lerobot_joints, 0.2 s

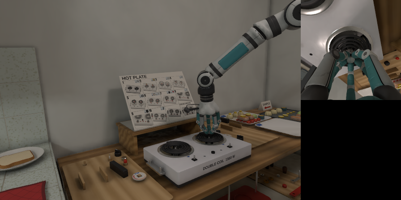R joints -40 37 93 -8 53 126, 510 343 118, 3 -12 -99, 17 -98 13, 20, tips 0 -17 147, 17 -5 146, 10 15 146, -11 15 147, -18 -6 147. Torso joints 694. Base. Camera -168 1035 446, 86 -48 -18, -49 -87 -5
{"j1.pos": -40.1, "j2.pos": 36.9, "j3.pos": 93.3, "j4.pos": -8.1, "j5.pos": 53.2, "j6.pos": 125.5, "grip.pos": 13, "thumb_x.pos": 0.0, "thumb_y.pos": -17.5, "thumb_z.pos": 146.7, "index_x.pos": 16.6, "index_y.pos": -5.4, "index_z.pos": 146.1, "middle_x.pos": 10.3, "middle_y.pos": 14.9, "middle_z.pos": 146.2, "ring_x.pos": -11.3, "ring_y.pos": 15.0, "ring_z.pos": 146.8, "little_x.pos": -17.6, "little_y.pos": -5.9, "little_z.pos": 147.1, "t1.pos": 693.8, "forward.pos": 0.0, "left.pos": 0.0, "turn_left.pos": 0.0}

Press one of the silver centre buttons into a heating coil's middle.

{"j1.pos": -40.1, "j2.pos": 37.5, "j3.pos": 93.8, "j4.pos": -7.9, "j5.pos": 51.9, "j6.pos": 125.9, "grip.pos": 4, "thumb_x.pos": 0.0, "thumb_y.pos": -8.5, "thumb_z.pos": 142.0, "index_x.pos": 5.6, "index_y.pos": -1.8, "index_z.pos": 140.1, "middle_x.pos": 2.2, "middle_y.pos": 5.3, "middle_z.pos": 139.6, "ring_x.pos": -2.4, "ring_y.pos": 4.1, "ring_z.pos": 139.4, "little_x.pos": -3.5, "little_y.pos": -2.2, "little_z.pos": 139.9, "t1.pos": 693.8, "forward.pos": 0.0, "left.pos": 0.1, "turn_left.pos": 0.0}
